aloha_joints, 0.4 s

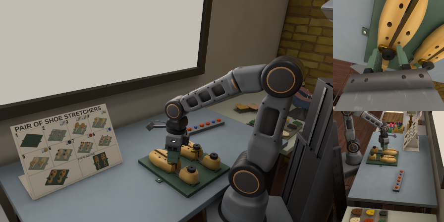R joints 27 -12 137 0 54 -18, 300 -123 76, 1 0 -100, -16 -99 0, 38. Torso joints 327. Base. Camera 306 690 600, 3 -92 -40, -100 -6 5
[0.477, -0.204, 2.392, 0.003, 0.945, -0.316, 0.40, 0.327, 0.000, 0.000, 0.000]

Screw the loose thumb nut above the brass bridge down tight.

[0.478, -0.202, 2.390, 0.004, 0.950, -1.258, 0.40, 0.327, 0.000, 0.000, 0.000]
